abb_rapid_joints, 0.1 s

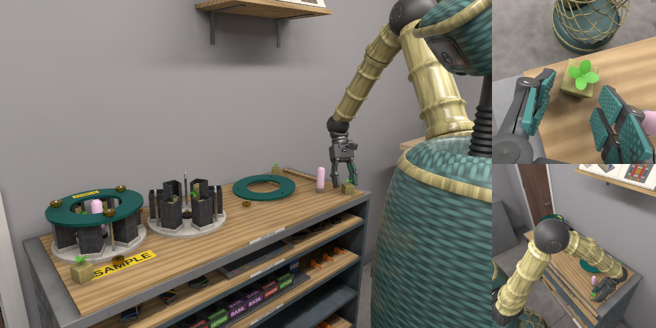R joints 158 21 -34 113 0 -65 8, 466 -535 927, -32 34 -88, 73 69 0, 54. Torso joints 511. Base. Camera 46 690 1362, 56 -78 -28, -81 -59 0
MoveAbsJ [157.8,21.0,-34.3,112.6,0.4,-65.3,7.9], vmax, fine, tool0;
g_MoveTo 54.3;
Set_torso [510.7];
Set_base [0.0,0.0,0.0];

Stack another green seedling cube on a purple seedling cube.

MoveAbsJ [157.7,21.2,-34.3,113.0,0.4,-64.5,7.8], vmax, fine, tool0;
